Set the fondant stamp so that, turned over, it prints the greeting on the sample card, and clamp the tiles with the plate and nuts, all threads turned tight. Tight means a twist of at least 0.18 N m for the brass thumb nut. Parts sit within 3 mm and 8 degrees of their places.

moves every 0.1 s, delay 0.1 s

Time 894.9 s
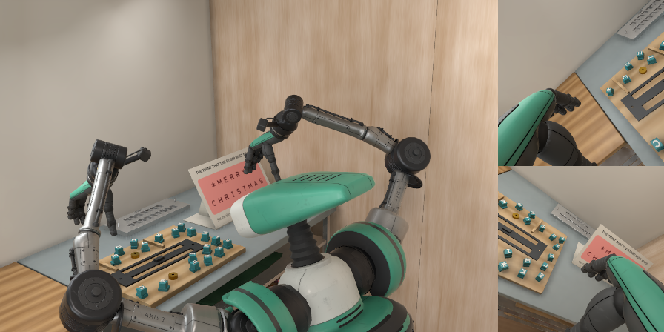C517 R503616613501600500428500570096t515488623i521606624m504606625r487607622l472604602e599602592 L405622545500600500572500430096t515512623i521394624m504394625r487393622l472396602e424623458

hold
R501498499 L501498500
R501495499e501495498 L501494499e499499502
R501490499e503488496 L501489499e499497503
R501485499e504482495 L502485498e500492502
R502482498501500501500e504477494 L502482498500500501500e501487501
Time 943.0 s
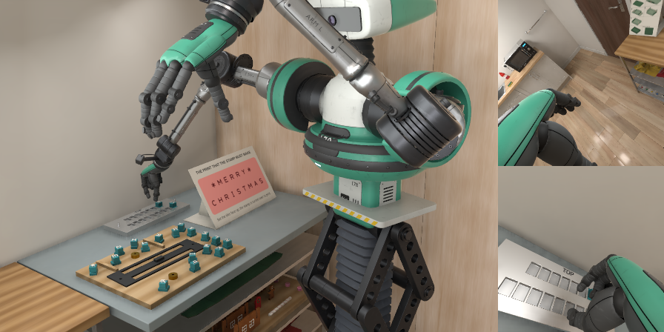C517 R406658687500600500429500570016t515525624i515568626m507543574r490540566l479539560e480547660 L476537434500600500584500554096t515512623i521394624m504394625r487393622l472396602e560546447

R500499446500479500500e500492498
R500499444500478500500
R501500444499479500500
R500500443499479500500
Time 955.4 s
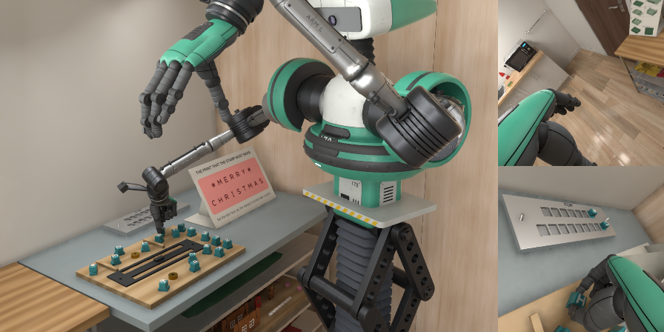C517 R420671648500600496499504600007t515530624i515562626m506544575r490540566l479539559e491591660 L476537433500600500584500554096t515512623i521394624m504394625r487393622l472396602e560546447

Rt501516495i502485495l501500497
Rm500500497r500500497
Rt501515496i502485495m500500497r500500497l501501497
Rm500500497
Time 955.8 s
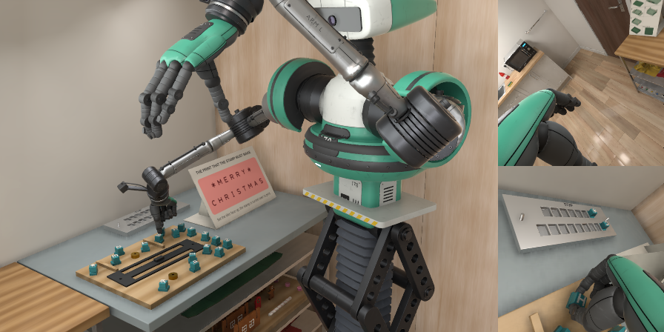C517 R420671648500600496499504600005t515532623i516560625m506544572r490540563l479539557e491591660 L476537433500600500584500554096t515512623i521394624m504394625r487393622l472396602e560546447

Rm500500497r500500497l500500498
Rm500500497l500500498
R500498500m500500497r500501497l500500498
R500487500
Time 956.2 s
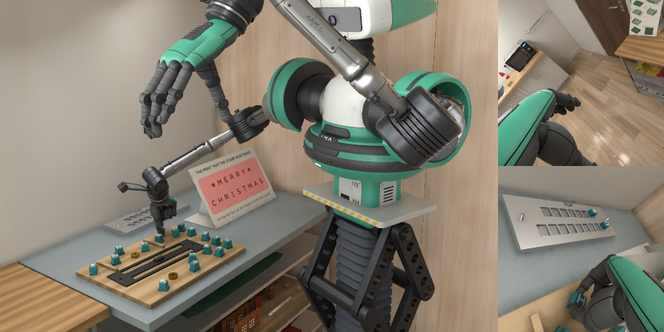C517 R420671648500600496499504600005t515532624i516560625m507544568r490540560l479539554e491591660 L476537433500600500584500554096t515512623i521394624m504394625r487393622l472396602e560546447

R500475503m500500497r500501498l500501499
R499469513500494500500
R498472521500486500500e510470520
R496479533500479500500i503485494m500501498r499501499l500501499e526490520
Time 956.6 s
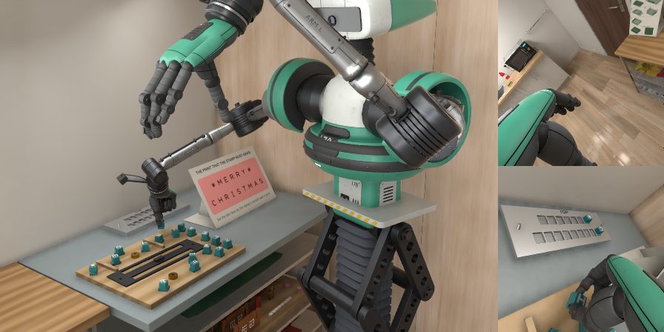C517 R420663650500600496497504600005t515533624i516560625m507544564r490541557l479540552e491584664 L476537433500600500584500554096t515512623i521394624m504394625r487393622l472396602e560546447

R494488547500475500500e539507519
R494494559500474500500
R494496562501473500500e540513511
R494497560501474501500e536515506
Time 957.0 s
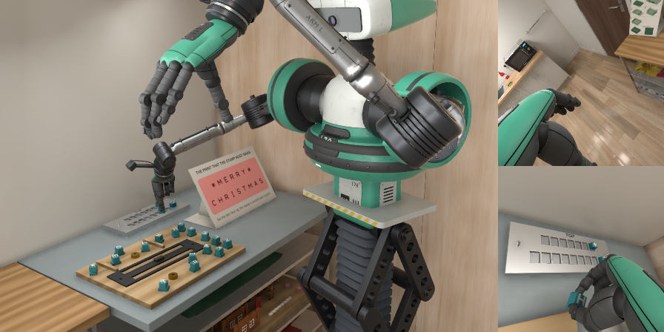C517 R418657666502600495465505594005t515532624i516560625m507545563r490542556l478541551e504583671 L476537433500600500584500554096t515512623i521394624m504394625r487393622l472396602e560546447

R495498558501474501500e530516502
R497499551501477501500e522515499
R499499542501481501500e515512498
R500500533500485501500
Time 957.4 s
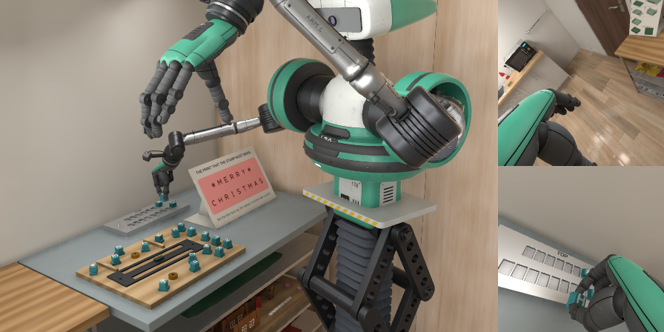C517 R417656689503600497435504576005t515532624i516560625m507545563r490542556l478541551e515588672 L476537434500600500584500554096t515512623i521394624m504394625r487393622l472396602e560546447

R500503526500488501500
R499505519500491501500
R500508511500493501500t502516495r500501499
R500507505
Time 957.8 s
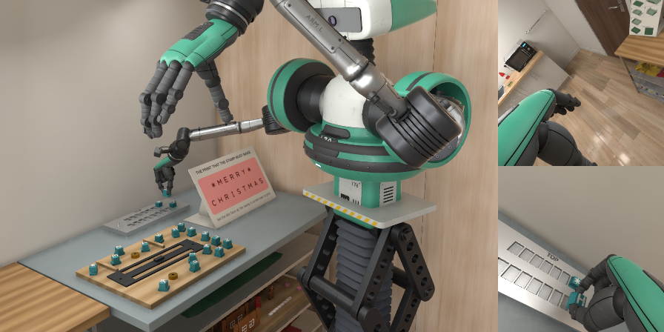C517 R417657700503600498422504563005t515532624i516560625m507545563r490542556l478541551e517589672 L476537434500600500584500554096t515512623i521394624m504394625r487393622l472396602e560546447

hold
R500501500
R500500500
hold
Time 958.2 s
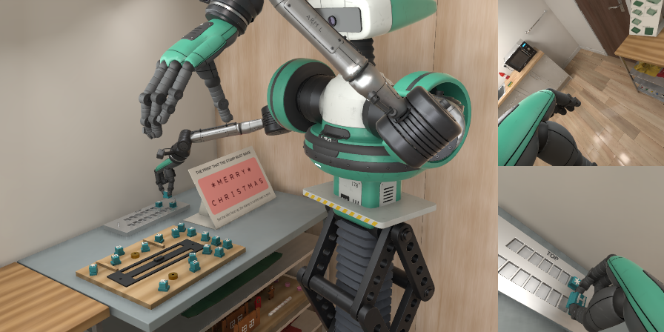C517 R417659702503600498420503560005t515532624i516560625m507545563r490543556l478541551e517590672 L476537433500600500584500554096t515512623i521394624m504394625r487393622l472396602e560546447

R499501500
R498506501
R498512502500501500500
R499516501
R500515500500501500500
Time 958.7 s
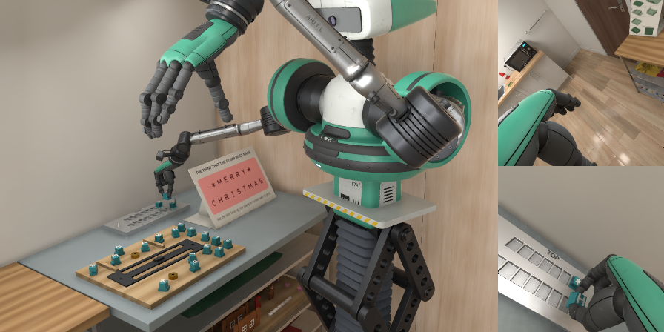C517 R416661702503600498420504560005t515532624i516560625m507545563r490543556l478541551e515590671 L476537433500600500584500554096t515512623i521394624m504394625r487393622l472396602e560546447

R501514500
R500511500
hold
R500501500t503516495i501486495
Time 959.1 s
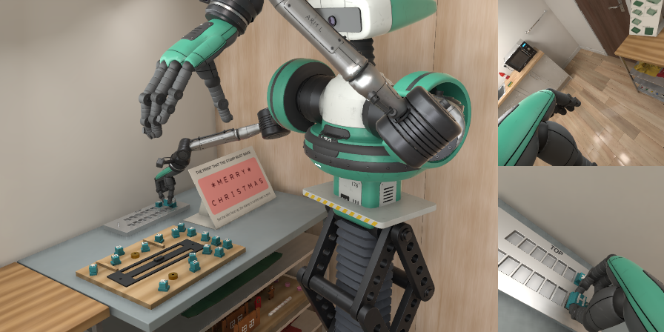C517 R416667702503600497421504561005t515532624i516560625m507545563r490543556l478541551e514592670 L476537434500600500584500554096t515512623i521394624m504394625r487393622l472396602e560546447

hold
hold
R500503502500499500500
R500505504501497500500
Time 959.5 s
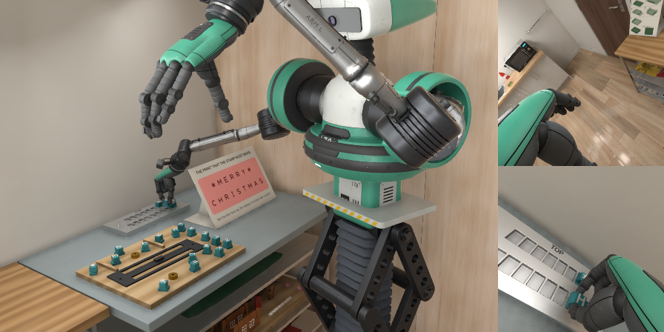C517 R416667702503600498421504561005t516533624i516560625m507545562r490543556l478541551e514592670 L476537433500600500584500554096t515512623i521394624m504394625r487393622l472396602e560546447

R500506504
R500505502500499500500
R500504502
R499503501
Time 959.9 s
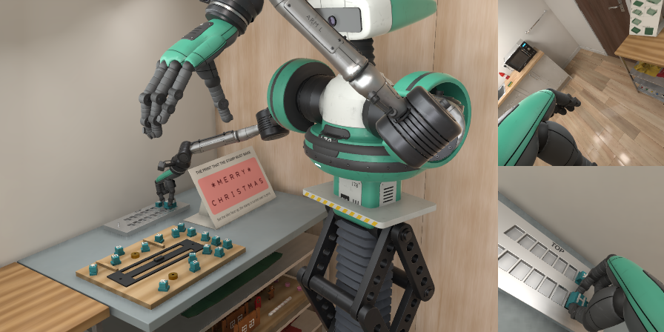C517 R416669704503600498419503559005t516533624i516560625m507545562r490543556l478541551e513593669 L476537434500600500584500554096t515512623i521394624m504394625r487393622l472396602e560546447

R500504501
R500504500
hold
R500501499
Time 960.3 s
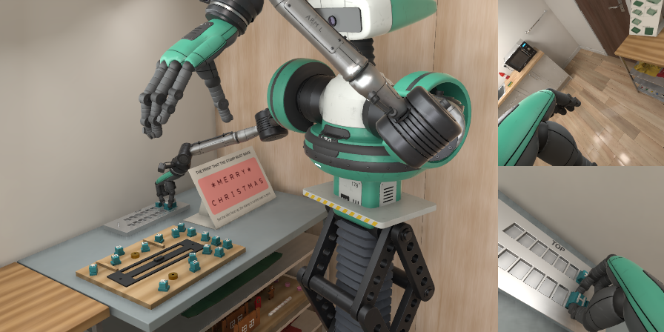C517 R416671704503600498419503559005t516533624i516560625m507545562r490543556l478541551e512593669 L476537433500600500584500554096t515512623i521394624m504394625r487393622l472396602e560546447

hold
hold
hold
hold
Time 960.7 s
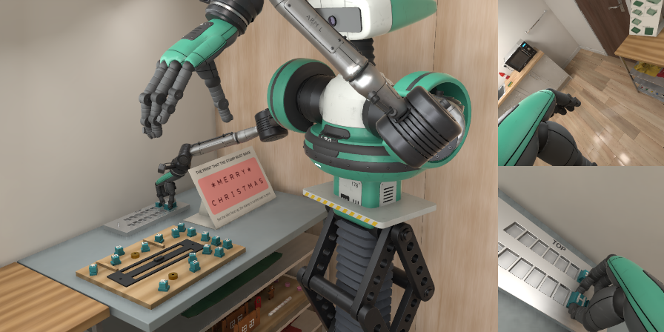C517 R416671704503600498419503559005t516533624i516560625m507545562r490543556l478541551e512594669 L476537434500600500584500554096t515512623i521394624m504394625r487393622l472396602e560546447

hold
Rt501515495
hold
hold
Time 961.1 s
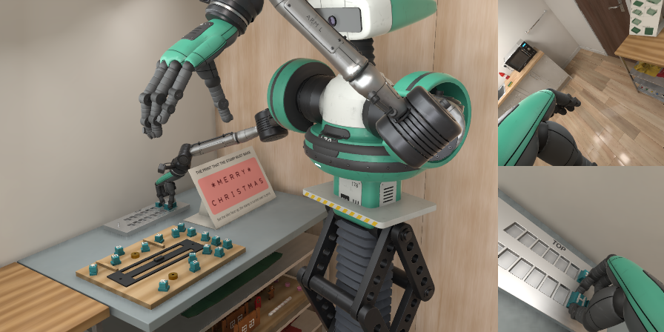C517 R416671704503600498419503559005t516533624i516560625m507545562r490543556l478541551e512594669 L476537434500600500584500554096t515512623i521394624m504394625r487393622l472396602e560546447

hold
R500501500t501512496i502489496
Rt500504499i500496499
Rt500499500i500501500
Rt500499500i500501500
Rt500498500i500501500
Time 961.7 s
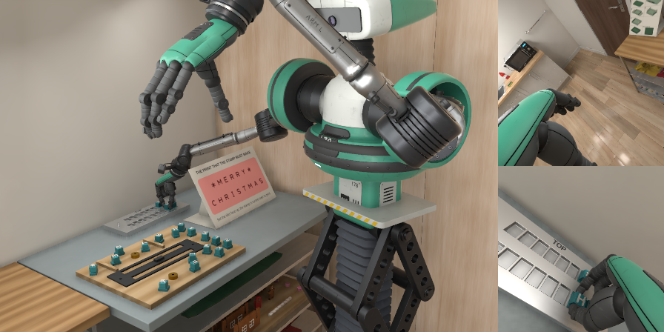C517 R416672704503600498419503559007t516531624i515562625m507545562r490543556l478541551e512594669 L476537433500600500584500554096t515512623i521394624m504394625r487393622l472396602e560546447

Rt500498500i500502500
Rt500496500i500504500
Rm500500502r500499501l500499501
Rr500499502l501498503
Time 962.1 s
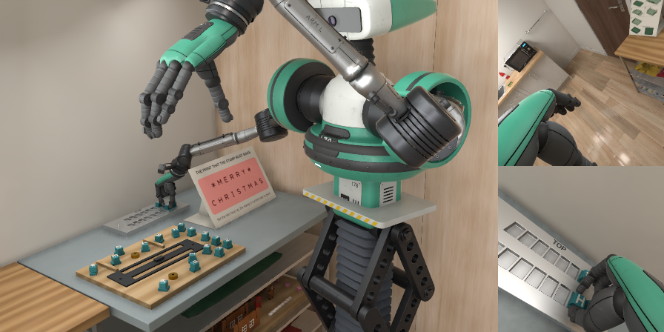C517 R416672704503600498419503559012t515528624i515565625m507545563r490543556l478541551e512594669 L476537433500600500584500554096t515512623i521394624m504394625r487393622l472396602e560546447

Ri500502500m500498507r500498506l501498505
Rt500499500m500498508r500499504
Rm500499504
Rm500500502r500498503l500500502
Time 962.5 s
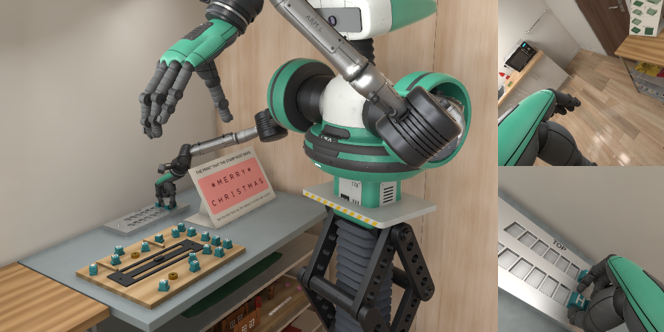C517 R416672704503600498419503559014t515526624i515568625m507543570r490541561l479539556e512594669 L476537433500600500584500554096t515512623i521394624m504394625r487393622l472396602e560546447

Rm499500502
Rr500499503l500500502
Rm500500502
R500493500m500501502l501500502
R500480500r500501501
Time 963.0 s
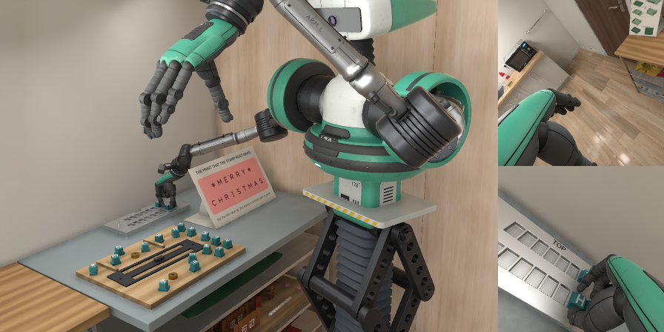C517 R416672704503600498419503559014t515526624i516568625m506543572r490539564l478539558e512594669 L476537433500600500584500554096t515512623i521394624m504394625r487393622l472396602e560546447

R499471493500499500500r500501501e510488508
R499471481500497500500r500501501e511489508
R498478466500495500500e510492506
R497487453500494500500
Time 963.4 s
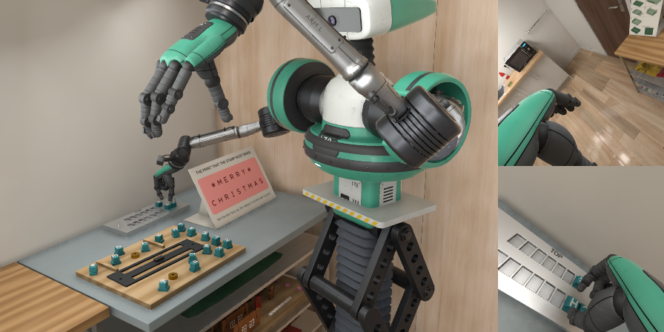C517 R416663701502600498418503558015t515526624i516568625m506544574r490540566l479539559e515590671 L476537434500600500584500554096t515512623i521394624m504394625r487393622l472396602e560546447

R499493446500494500500
R503497444500493500500
R511499445500493500500
R519499447500493500500
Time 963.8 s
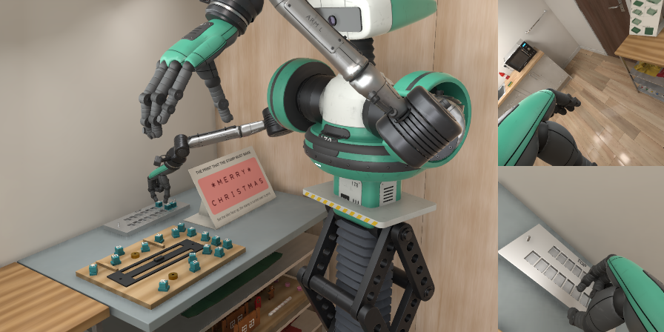C517 R415659681502600499414502551015t515526624i516568625m506544574r490540566l479539559e519591671 L476537433500600500584500554096t515512623i521394624m504394625r487393622l472396602e560546447

R525500449499494500500e524515495
R529499451499494500500e526517493
R532499453499494500500e526512495
R534499455500493500500e528512493
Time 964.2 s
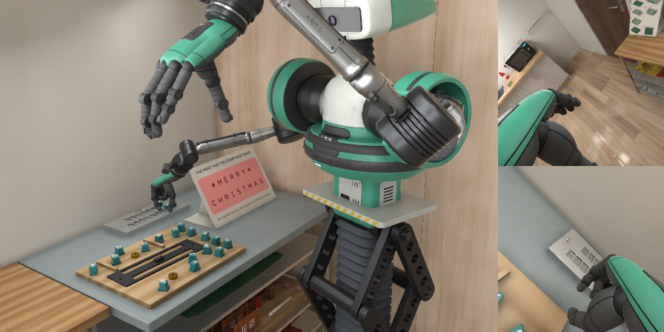C517 R423658660502600499410502543015t515526624i516568625m506544574r490540566l479539559e527596669 L476537434500600500584500554096t515512623i521394624m504394625r487393622l472396602e560546447

R536500456500493500500e530515489
R537500457500493500500
R538500458500493500500
R538500458500494500500
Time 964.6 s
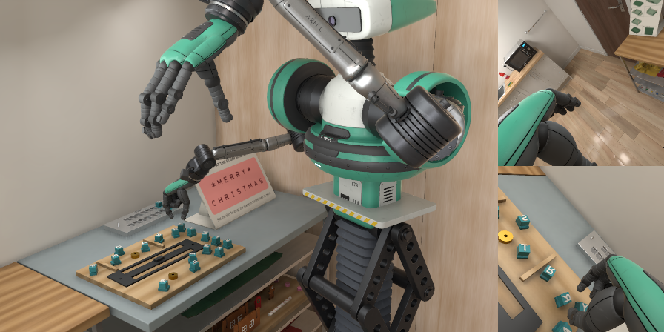C517 R437658641501600500406501535015t515526624i516568625m506544574r490540566l479539559e539601665 L476537433500600500584500554096t515512623i521394624m504394625r487393622l472396602e560546447

R537500459499494500500e521499495
R535501461499494500500e518498496
R531504466500494500500e515499496
R526507471500495500500e512502495
